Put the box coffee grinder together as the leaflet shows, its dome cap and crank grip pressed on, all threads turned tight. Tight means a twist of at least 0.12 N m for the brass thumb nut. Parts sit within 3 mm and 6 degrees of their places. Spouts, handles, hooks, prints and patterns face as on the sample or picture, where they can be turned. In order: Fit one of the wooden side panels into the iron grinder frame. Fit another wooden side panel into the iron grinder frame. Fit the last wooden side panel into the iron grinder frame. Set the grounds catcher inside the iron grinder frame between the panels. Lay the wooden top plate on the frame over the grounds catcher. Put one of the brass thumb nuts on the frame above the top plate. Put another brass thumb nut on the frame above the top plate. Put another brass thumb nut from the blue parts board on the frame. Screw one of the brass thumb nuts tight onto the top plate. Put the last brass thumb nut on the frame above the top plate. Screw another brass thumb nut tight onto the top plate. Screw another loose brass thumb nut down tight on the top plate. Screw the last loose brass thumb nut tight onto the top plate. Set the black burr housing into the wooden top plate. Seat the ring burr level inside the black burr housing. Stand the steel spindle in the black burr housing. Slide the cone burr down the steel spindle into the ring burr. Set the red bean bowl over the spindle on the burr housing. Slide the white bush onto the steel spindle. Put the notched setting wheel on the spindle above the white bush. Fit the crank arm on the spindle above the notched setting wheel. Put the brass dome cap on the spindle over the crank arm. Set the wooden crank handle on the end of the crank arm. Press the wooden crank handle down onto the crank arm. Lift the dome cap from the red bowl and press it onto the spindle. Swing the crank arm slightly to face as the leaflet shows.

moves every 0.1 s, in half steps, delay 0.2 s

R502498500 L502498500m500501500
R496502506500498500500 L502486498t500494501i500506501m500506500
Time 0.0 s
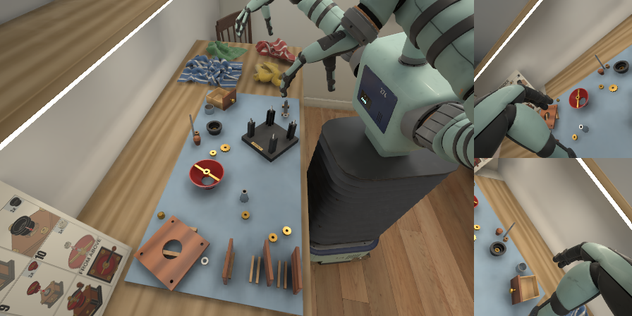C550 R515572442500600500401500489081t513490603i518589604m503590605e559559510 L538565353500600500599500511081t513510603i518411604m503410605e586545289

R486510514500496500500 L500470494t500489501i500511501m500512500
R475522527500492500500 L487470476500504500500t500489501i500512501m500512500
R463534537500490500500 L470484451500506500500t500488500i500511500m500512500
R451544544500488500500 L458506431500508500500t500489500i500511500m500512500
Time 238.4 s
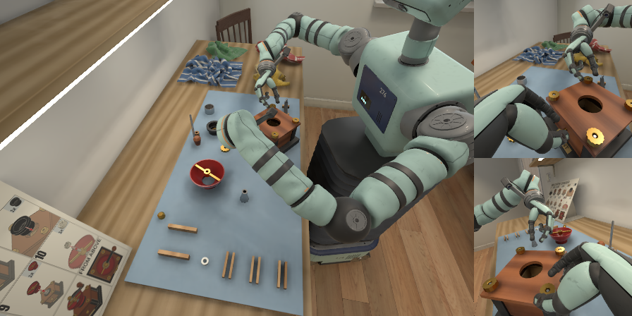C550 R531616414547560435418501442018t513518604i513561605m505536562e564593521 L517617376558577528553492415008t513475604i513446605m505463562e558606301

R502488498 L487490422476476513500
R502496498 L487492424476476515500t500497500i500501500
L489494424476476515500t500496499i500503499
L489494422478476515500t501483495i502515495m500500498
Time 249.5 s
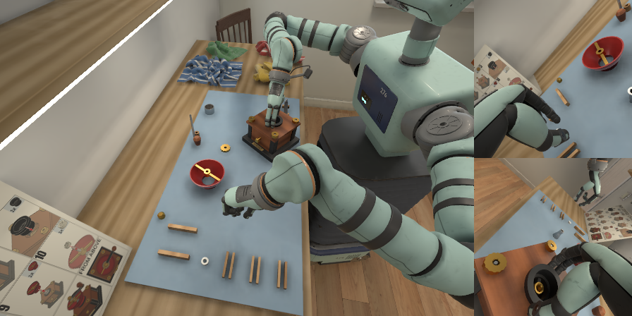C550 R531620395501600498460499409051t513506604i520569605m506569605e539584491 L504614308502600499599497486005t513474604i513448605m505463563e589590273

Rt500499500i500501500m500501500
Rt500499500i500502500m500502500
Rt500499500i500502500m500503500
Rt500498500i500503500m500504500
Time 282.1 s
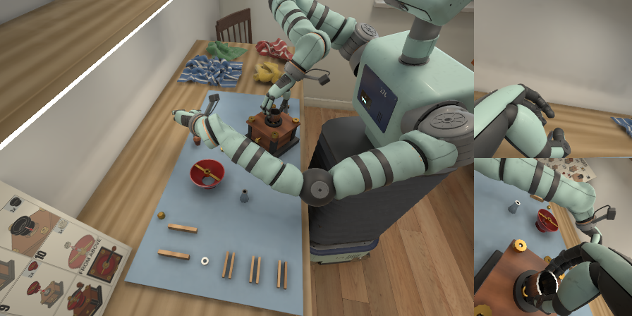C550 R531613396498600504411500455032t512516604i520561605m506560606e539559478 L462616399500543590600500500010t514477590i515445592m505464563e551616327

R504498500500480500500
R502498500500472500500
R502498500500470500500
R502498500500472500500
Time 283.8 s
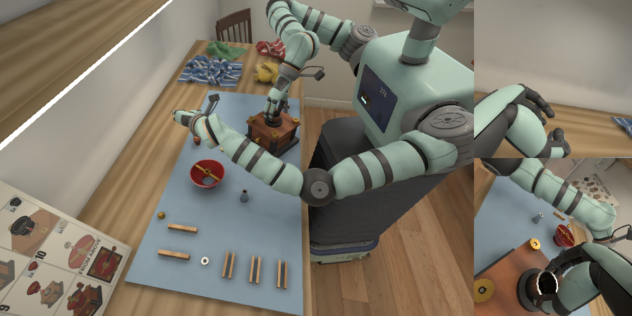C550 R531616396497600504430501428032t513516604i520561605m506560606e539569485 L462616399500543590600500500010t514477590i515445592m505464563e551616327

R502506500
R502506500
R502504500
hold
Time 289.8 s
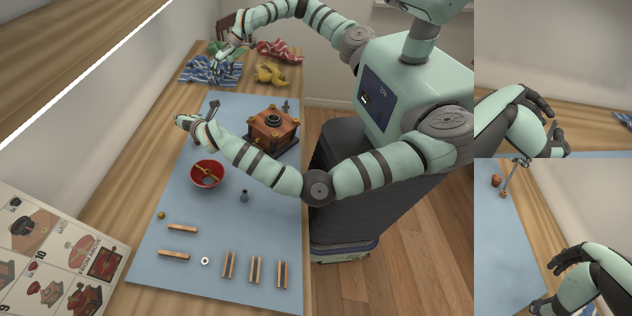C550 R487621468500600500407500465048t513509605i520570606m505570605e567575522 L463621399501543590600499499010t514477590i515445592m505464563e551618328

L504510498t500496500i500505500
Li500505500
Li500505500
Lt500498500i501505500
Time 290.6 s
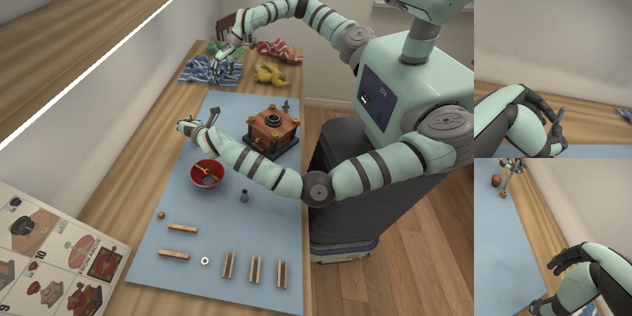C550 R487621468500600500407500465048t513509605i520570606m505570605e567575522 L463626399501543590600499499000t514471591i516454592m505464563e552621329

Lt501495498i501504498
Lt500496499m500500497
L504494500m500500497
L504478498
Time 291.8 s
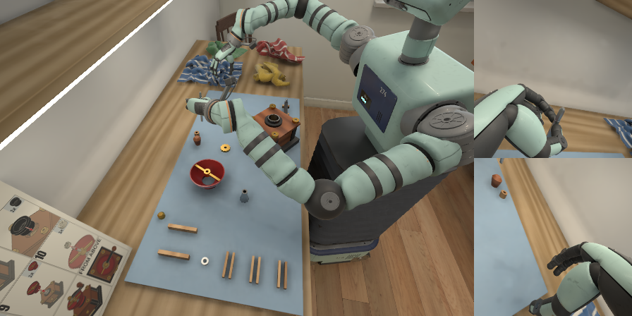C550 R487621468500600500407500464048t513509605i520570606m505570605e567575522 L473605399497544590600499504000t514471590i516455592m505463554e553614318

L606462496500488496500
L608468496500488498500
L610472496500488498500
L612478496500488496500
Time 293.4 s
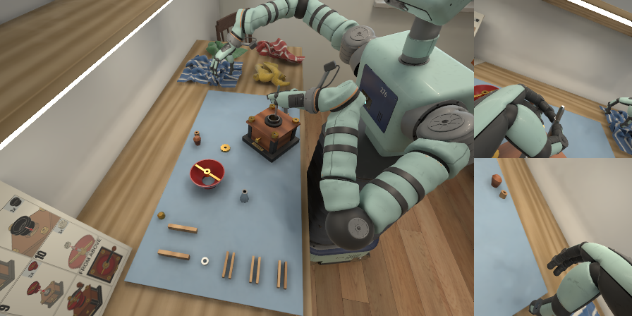C550 R487621468500600500407500464048t513509605i520570606m505570605e567575522 L530598397476544587595494530000t515471590i516455592m505462554e561613301

hold
hold
hold
L502498500498498502500e498514510
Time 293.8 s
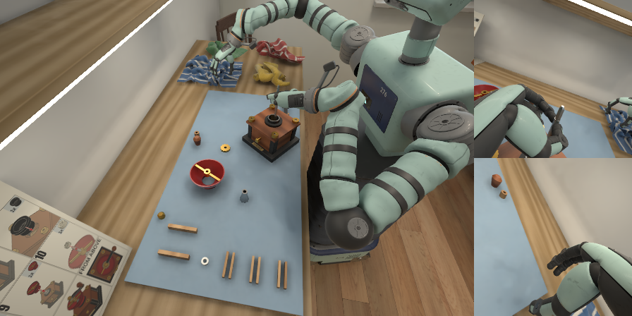C550 R487621468500600500407500465048t513509605i520570606m505570605e567575522 L530598397476544587595494530000t515471590i516455592m505462554e561613301

L502498500498494504500e497522518
L504496500498494506500e499522518
L504496498498494506500
L502498498498496504500e500512510
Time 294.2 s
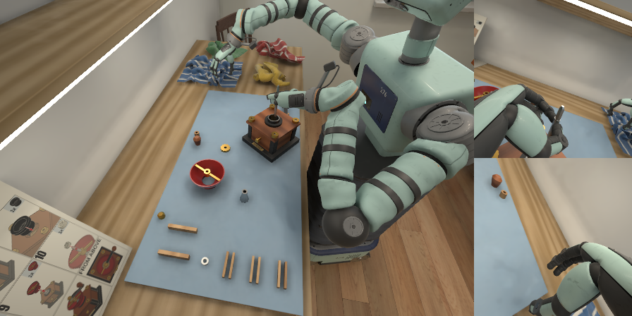C550 R487621468500600500407500465048t513509605i520570606m505570605e567575522 L530599397473544586595496532000t515471590i516455592m505462554e560616303

hold
hold
hold
Le500510506
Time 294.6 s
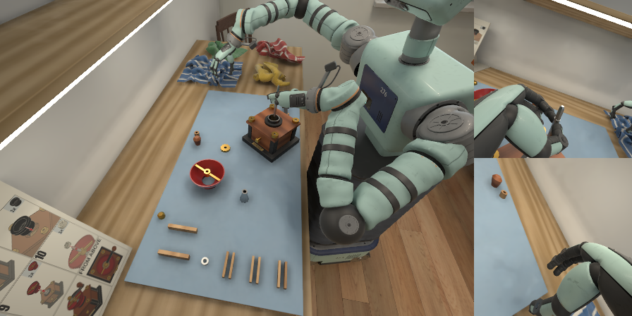C550 R487621468500600500407500465048t513509605i520570606m505570605e567575522 L530599397470544584594499534000t515471590i516455592m505462554e560618306

L504498498498498500500e502518512
L504502498498496502500e503524518
L504504500500494502500e507532520
L502514498500496502500e517552525
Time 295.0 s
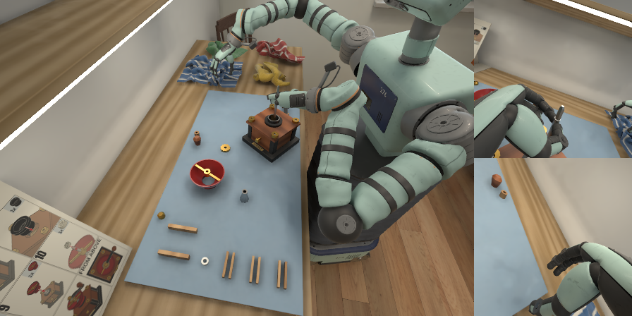C550 R487621468500600500407500465048t513509605i520570606m505570605e567575522 L530599397469545584594499535000t515471590i516455592m505462554e560620307

L502520498e527562525
L504526498e529554517
L504524498e526540509
L504518500e522532507
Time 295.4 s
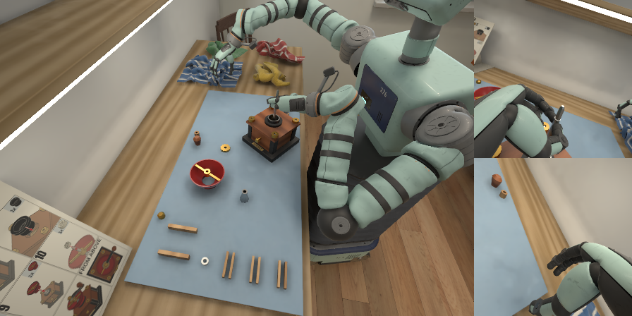C550 R487621468500600500407500465048t513509605i520570606m505570605e567575522 L530603397467545583593500537000t515471590i516455592m505462554e564630312

L502514500e518526507
L502510500e516518501
L502508498
hold
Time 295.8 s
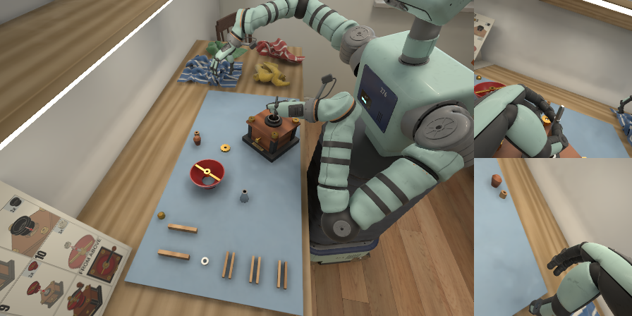C550 R487621468500600500407500465048t513509605i520570606m505570605e567575522 L530608397467545583593501537000t515471590i516455592m505462554e568638314

L504500498
hold
hold
Lt500497500i500503499
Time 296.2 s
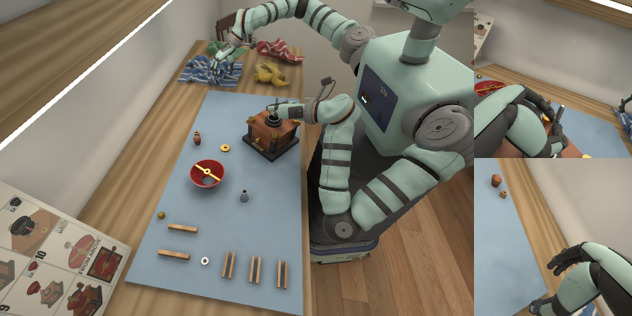C550 R487621468500600500407500465048t513509605i520570606m505570605e567575522 L530609397466545583593501537000t516471590i516455592m505462554e570639314

Lt500499500i500501500
Lt500501500i500499500
hold
Lt500502499i500498499
Lt500503500i500497500
Lt500506501i500493500m500500501
Lt499504501i499493500m500501504
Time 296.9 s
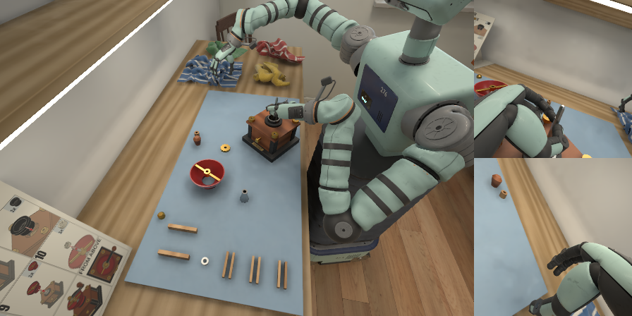C550 R487621468500600500407500465048t513509605i520570606m505570605e567575522 L530609397467545583593501537002t516472590i516453592m505462554e570639314

Lt499501501m500501506
Lt499499500m500501506
L502494498m500500504
L502482498
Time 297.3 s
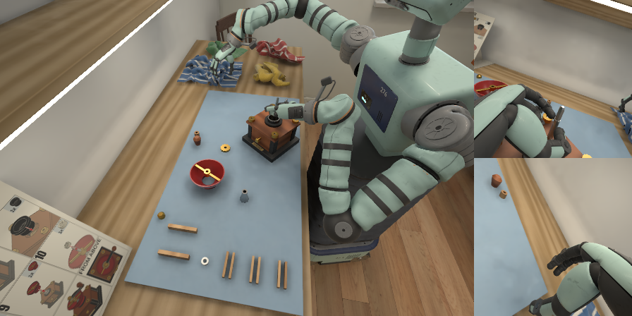C550 R487621468500600500407500465048t513509605i520570606m505570605e567575522 L530609397467545583593501537009t515477591i515446592m505463558e570639314

L502464498m500500501
L504442500m500500501e468488545
L504424500e458480557
L502420500
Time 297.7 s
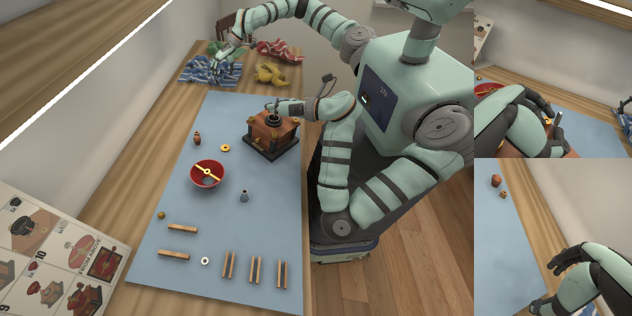C550 R487621468500600500407500465048t513509605i520570606m505570605e567575522 L530607397467545583593501537009t514476590i515446592m505463561e568637316

L502424500
L504440498
L504458496
L504476498
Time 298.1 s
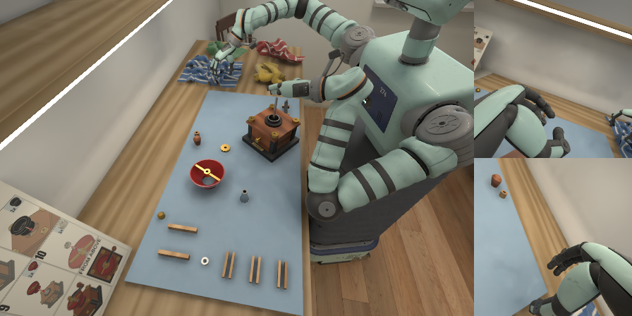C550 R487621468500600500407500465048t513509605i520570606m505570605e567575522 L530589397467545583593500537009t514476590i515445592m505464562e557628325

hold
hold
hold
hold
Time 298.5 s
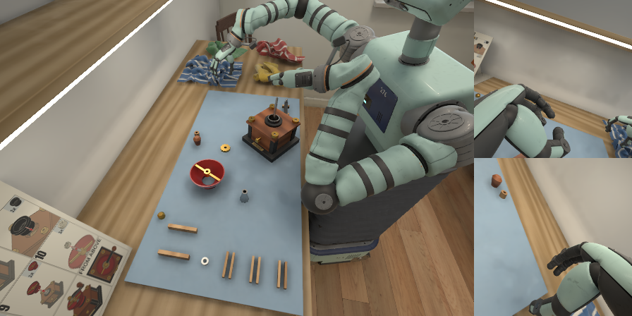C550 R487621468500600500407500464048t513509605i520570606m505570605e567575522 L530584397467545583593500537009t514476590i515445592m505463562e554623326

hold
hold
L502498498
L498502494492502498500
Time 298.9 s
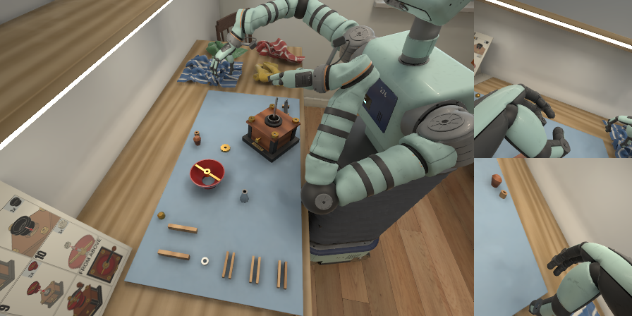C550 R487621468500600500407500465048t513509605i520570606m505570605e567575522 L530584397467545583593501537009t514476590i515445592m505463562e554623326

L488510488480504499500e497476468
L473520475466504497500e498454440
L462526455454504494500e503432420
L456522433450504490500e513414408
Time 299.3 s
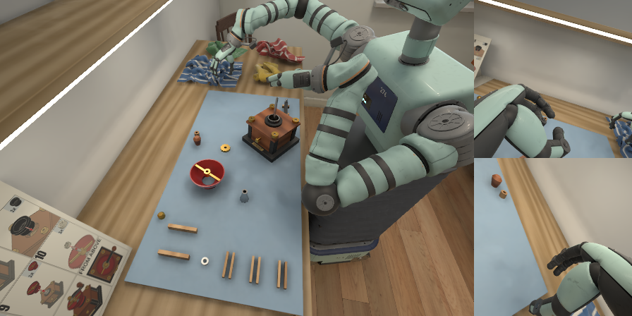C550 R487621468500600500407500465048t513509605i520570606m505570605e567575522 L528586396468551580593503536009t514476590i515445592m505463562e554620323

L451512410451502484500e527402401
L452498390457496481500e541394403
L462480379467492481500e553398412
L476466379477490483500e560410428
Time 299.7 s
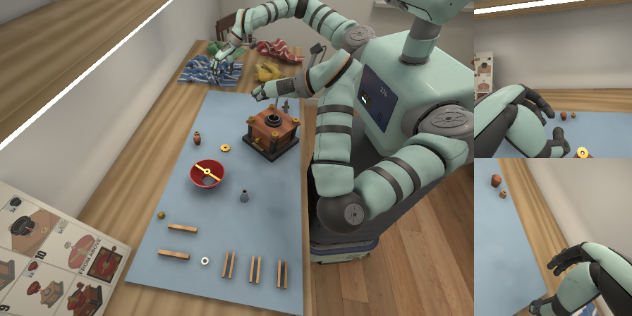C550 R487621468500600500407500465048t513509605i520570606m505570605e567575522 L518592382475578557595507531009t514476590i515445592m505464562e556602303

L486460392488490488500e562426442
L493464418494492492500e553446458
L498474448498494496500e533468477
L501486476
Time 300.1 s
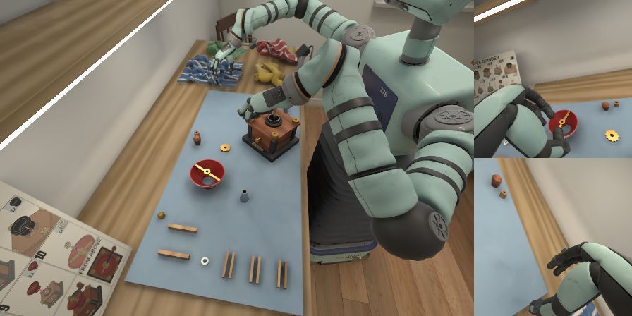C550 R487621468500600500407500465048t513509605i520570606m505570605e567575522 L512587356483590540593502536009t514476590i515445592m505463562e570582286

hold
hold
hold
R504496500
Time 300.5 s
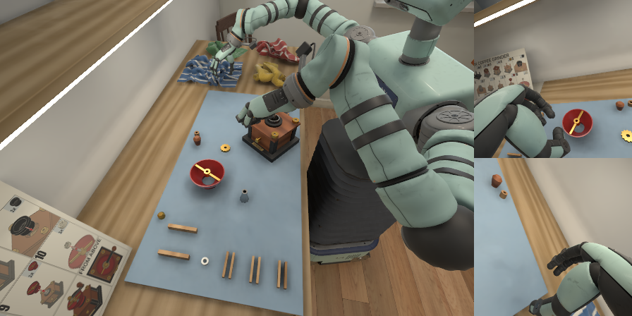C550 R487621468500600500407500465048t513509605i520570606m505570605e567575522 L511584349483590539592500539009t514476590i515445592m505463562e575577283

hold
L502494498t500504500i499496500
L500484494t500506501i499495500
L500488488t499505500
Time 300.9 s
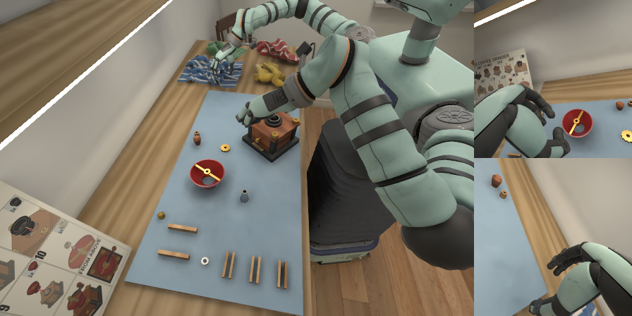C550 R487621468500600500407500464048t513509605i520570606m505570605e567575522 L511584349483590539592500539009t514476590i515445592m505463562e574577283

L497524480
L493562472
L491582470
L491590472
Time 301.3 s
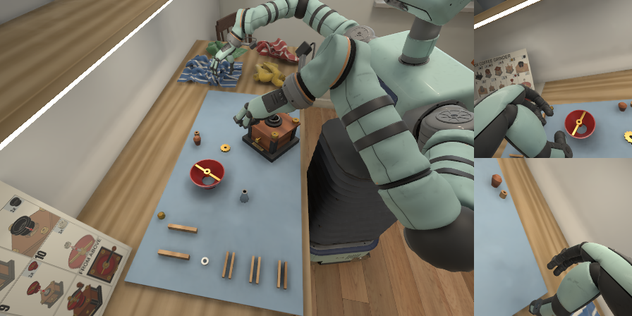C550 R487621468500600500407500464048t513509605i520570606m505570605e567575522 L510585346483591539592500539016t514481591i514441592m505463562e576578281

L493594474498500498500e520562487
L495594478e518564491
L497594484500500500500
L500594488
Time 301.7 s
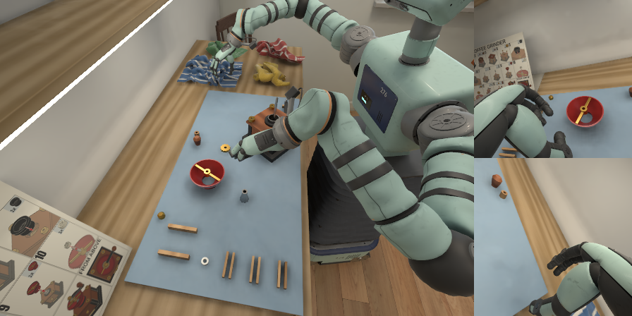C550 R487621468500600500407500465048t513509605i520570606m505570605e567575522 L508605340484591539592500539016t514481590i514441592m505463562e581590277

L500584490
L500570494
L502550498
L502532500
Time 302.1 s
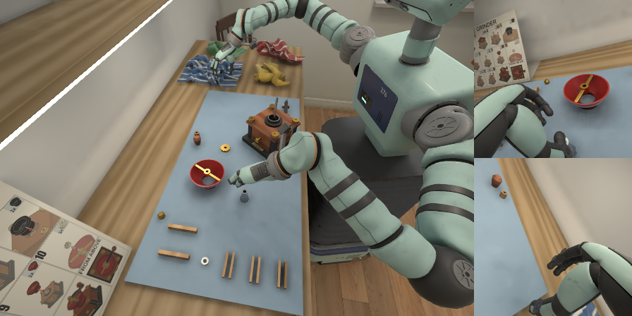C550 R487621468500600500407500465048t513509605i520570606m505570605e567575522 L507625337484591539592500539017t514481590i514441592m505463562e586602276

L502512500
hold
L502496500
hold
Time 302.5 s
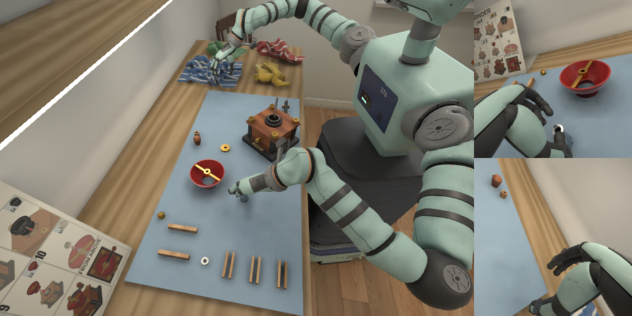C550 R487621468500600500407500465048t513509605i520570606m505570605e567575522 L507634337484591539592500539017t514481590i514441592m505463562e588607276

L502500500
L502512500
L502520498t501496500i501504500
L502522498t501495500i501505500
L502518500i501505500
